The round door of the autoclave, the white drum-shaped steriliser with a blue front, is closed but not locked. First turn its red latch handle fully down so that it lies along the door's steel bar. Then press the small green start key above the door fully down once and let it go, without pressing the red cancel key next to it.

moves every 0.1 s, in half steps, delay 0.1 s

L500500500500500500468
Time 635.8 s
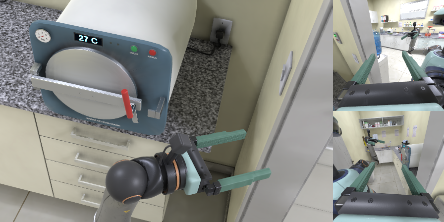C548 R633659358405507531532517593080e710723342 L550652366593508535536495407080e488717354

L489508516497494500500
L473522538492482503500
L460534557488474504500
L451540569488468504500
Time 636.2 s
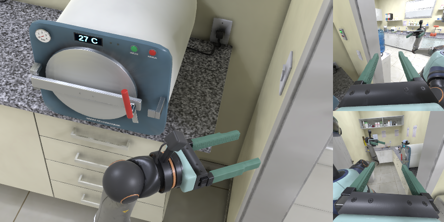C548 R633659358405507531532517593080e710723342 L546655372590511543544492411055e489719353

L447544572486466505500
L445544573485464504500
L445544573485464504500
L443546575486464505500
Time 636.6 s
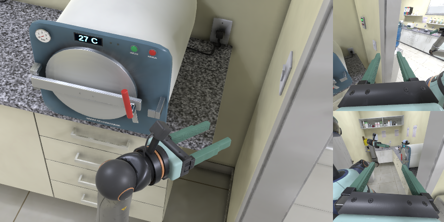C548 R633659358405507531532517593080e710723342 L535664388576518563565485426048e490724352

L445544571486466505500
L445544571485466506500
L444544572485464506500
L443544570485464504500
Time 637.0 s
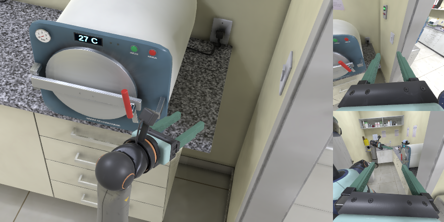C548 R633659358405507531532517593080e710723342 L524673402559528576580481444048e491727349

L443544570485464504500
L444544569486464505500
L443544567486464505500
L441544569486464505500
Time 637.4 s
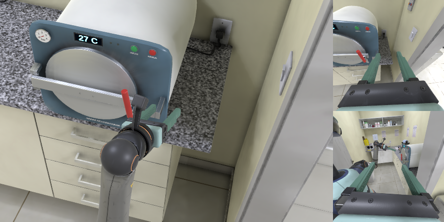C548 R633659358405507531532517593080e710723342 L510685419534540585594479473048e490728346

L443542567488466504500
L443542567487466502500
L445544566485464504500
L447542562486466505500
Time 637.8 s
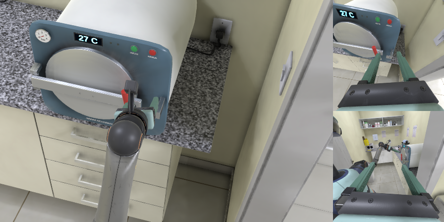C548 R633659358405507531532517593080e710723342 L499693432513549586598480497048e487725344

L452536556490470503500
L462528543492476503500
L478516527496486501500
L491506512498494501500
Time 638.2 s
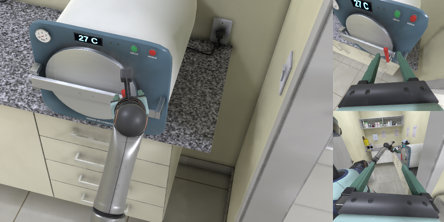C548 R633659358405507531532517593080e710723342 L488702444491557581596484521048e484718345

L498500504500498500500
hold
L500498500502500499492
L499512508499500498500
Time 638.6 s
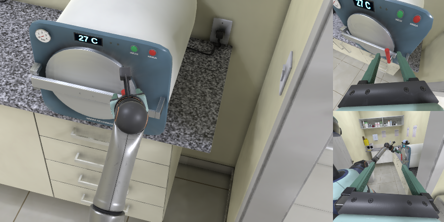C548 R633659358405507531532517593080e710723342 L487702445490558581596484523048e484716345

L496532525494502499500
L494544535493502500500
L493548538492502499500
L494538532
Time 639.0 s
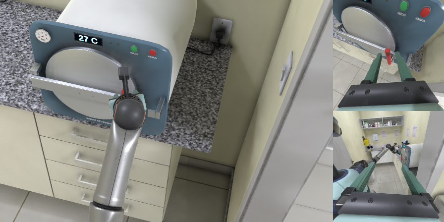C548 R633659358405507531532517593080e710723342 L487708450491560579596485523040e484715346

L495528524497500500474
L496520515
L499510508
L499506506
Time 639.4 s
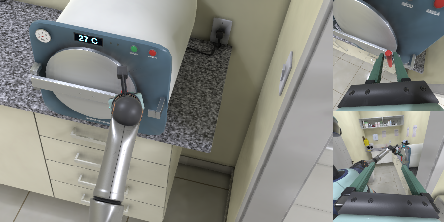C548 R633659358405507531532517593080e710723342 L486715455492563577596485523024e484714348

hold
L498502501500500500494
hold
hold
L495504504501500492500
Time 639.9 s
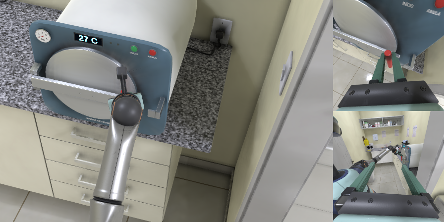C548 R633659358405507531532517593080e710723342 L486715455492563578596484522018e484714348

L486504505505498476500
L480506510506496468500
L480508510506494465500
L480510510506492465500
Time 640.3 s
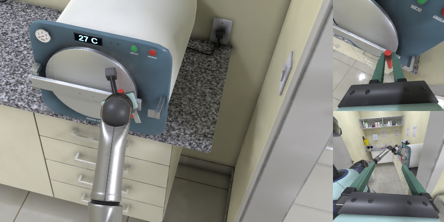C548 R633659358405507531532517593080e710723342 L484716456501562579592469523018e485717348

L480510510506490465500
L481510512505490466500e516524511
L483512510505488466500
L483512510505488466500
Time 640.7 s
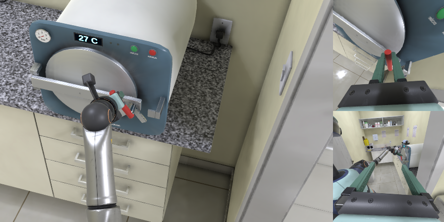C548 R633659358405507531532517593080e710723342 L480719457513557581580445526018e488721350

L483514510505488466500
L484514509504486465500
L487516510504484465500
L489516508502484466500
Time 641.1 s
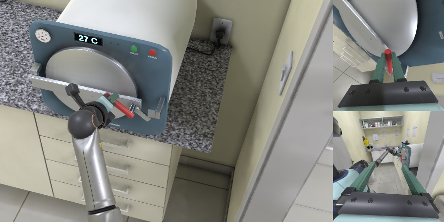C548 R633659358405507531532517593080e710723342 L477722458520552583561427531018e490725351

L489516508501486464500
L490518507499486466500
L492518506499484466500
L495518506498482464500
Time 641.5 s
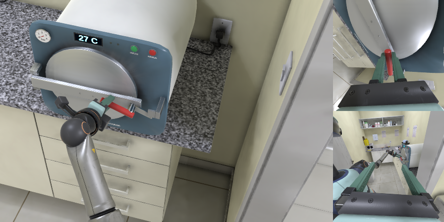C548 R633659358405507531532517593080e710723342 L475726459524547585540416535018e492728352

L496518505496482465500
L496516505496484468500
L498512504497486472500
L498508504497490480500
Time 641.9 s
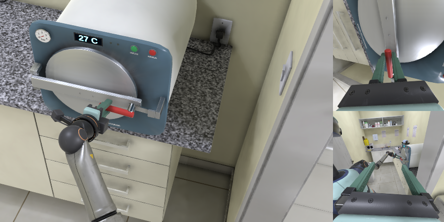C548 R633659358405507531532517593080e710723342 L474731459525544586513410542018e494731352

hold
hold
L500502503499496496518
L500500503500498497500e506504505
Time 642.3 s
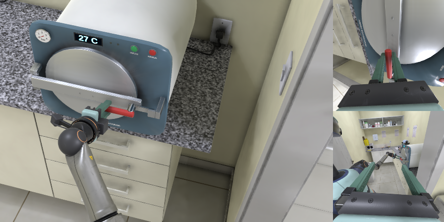C548 R633659358405507531532517593080e710723342 L474732459526543586505410543018e495732352

L500498500501500502500
hold
hold
hold
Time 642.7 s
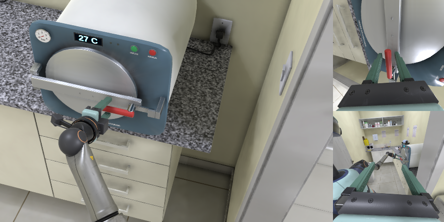C548 R633659358405507531532517593080e710723342 L474731459525543587506410543036e495732352

hold
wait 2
L492488473
L489472451498500501464
L499444451494500505500
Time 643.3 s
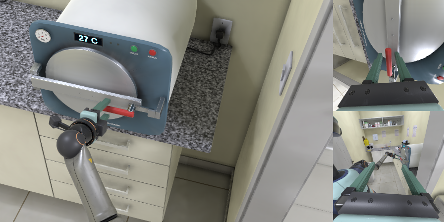C548 R633659358405507531532517593080e710723342 L473730455525543587505410543035e495733350

L514422469489500506500
L529412498489500506500
L538410521489500506500e479432528
L539412529489498506500
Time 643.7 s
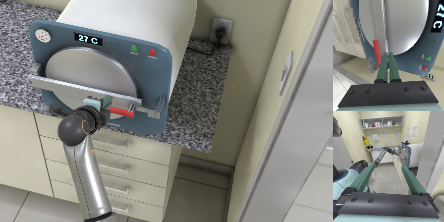C548 R633659358405507531532517593080e710723342 L477713451523550584509413549000e489726348

L536420528491498504500
L530432527492500503500
L524444529495500504500
L522446533495498504500e530462560
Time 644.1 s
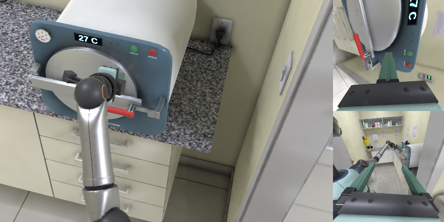C548 R633659358405507531532517593080e710723342 L484696458520557580511418556000e486709355

L520458537495500504500e539468566
L515470541495500504500e539468556
L509484528
hold
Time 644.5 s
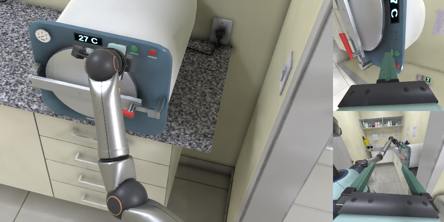C548 R633659358405507531532517593080e710723342 L488689466518560577513420559000e494701368

hold
hold
L507500512
L514498522
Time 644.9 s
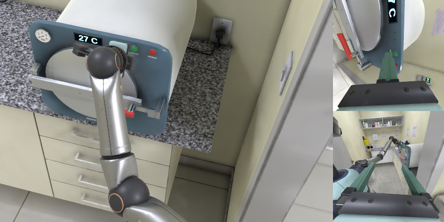C548 R633659358405507531532517593080e710723342 L488688466518560578513420559000e495700369

L512498523
L506498518
L502500513
L501500512
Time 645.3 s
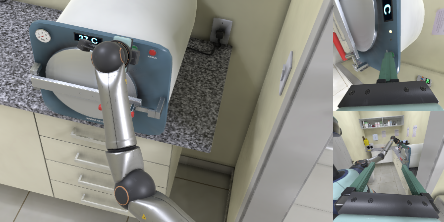C548 R633659358405507531532517593080e710723342 L491688470518560578513420559000e498698372

L501500512
L503500510
hold
hold
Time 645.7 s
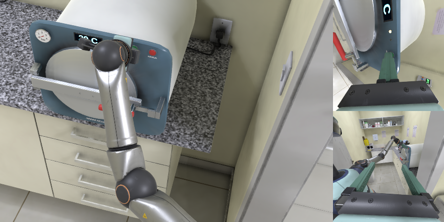C548 R633658358405507531532517593080e710723342 L491688471518561577513421560000e498698373

L498500487504500499500
L491498462507500500540
L481496434506500498540
L475490419508500497540
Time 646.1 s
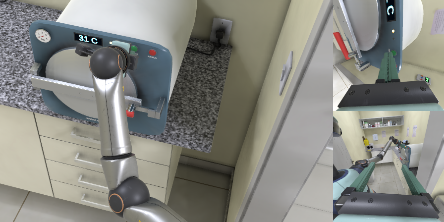C548 R633659358405507531532517593080e710723342 L489688465518558579513419557005e495701369

L472488416508500497540e451520421
L475486424507502500540e465518434
L479486438504502499540e482516459
L483490450504502499534
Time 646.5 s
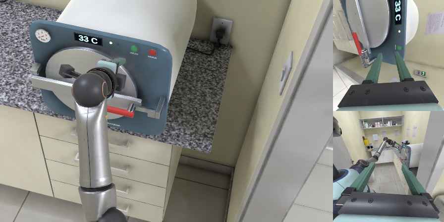C548 R633659358405507531532517593080e710723342 L483685448518553583512415552041e485706353

L490496473
L497500492
hold
hold
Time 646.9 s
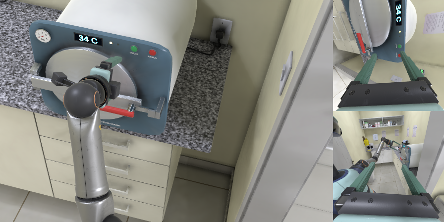C548 R633659358405507531532517593080e710723342 L481684443519552583512414550070e484709351

hold
hold
hold
hold
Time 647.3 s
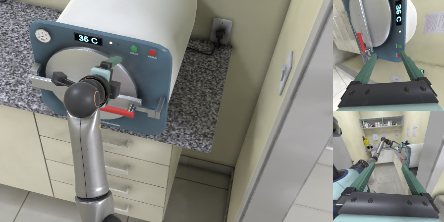C548 R633659358405507531532517593080e710723342 L481684443519552583512415551070e484708351

hold
hold
hold
hold
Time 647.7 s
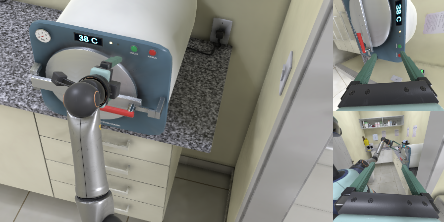C548 R633659358405507531532517593080e710723342 L481684443519552583512415551070e484708351

hold
hold
hold
hold
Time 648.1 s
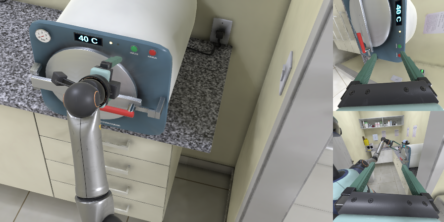C548 R633659358405507531532517593080e710723342 L481684443519552583512415551070e484708351

done
